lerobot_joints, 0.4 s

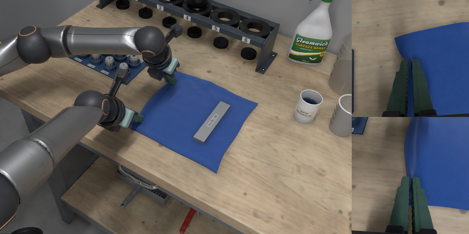R joints 125 -10 -126 71 -57 29 24, 546 172 19, 45 49 -75, 73 -68 0, 4. L joints 99 21 -85 47 63 -93 -111, 661 291 20, 32 36 -88, 72 -69 -1, 6. Torso joints 193. Camera 458 -460 720, 19 65 -74, 97 -24 5
{"right_j1.pos": 125.0, "right_j2.pos": -9.6, "right_j3.pos": -126.3, "right_j4.pos": 71.1, "right_j5.pos": -56.6, "right_j6.pos": 29.5, "right_j7.pos": 24.0, "right_grip.pos": 5, "left_j1.pos": 98.6, "left_j2.pos": 20.7, "left_j3.pos": -84.9, "left_j4.pos": 47.0, "left_j5.pos": 62.7, "left_j6.pos": -92.7, "left_j7.pos": -110.8, "left_grip.pos": 7, "t1.pos": 192.5}

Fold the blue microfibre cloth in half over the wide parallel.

{"right_j1.pos": 125.3, "right_j2.pos": -8.5, "right_j3.pos": -124.4, "right_j4.pos": 69.8, "right_j5.pos": -55.6, "right_j6.pos": 32.2, "right_j7.pos": 21.8, "right_grip.pos": 5, "left_j1.pos": 100.2, "left_j2.pos": 18.6, "left_j3.pos": -84.4, "left_j4.pos": 43.3, "left_j5.pos": 62.8, "left_j6.pos": -93.5, "left_j7.pos": -112.9, "left_grip.pos": 1, "t1.pos": 192.6}
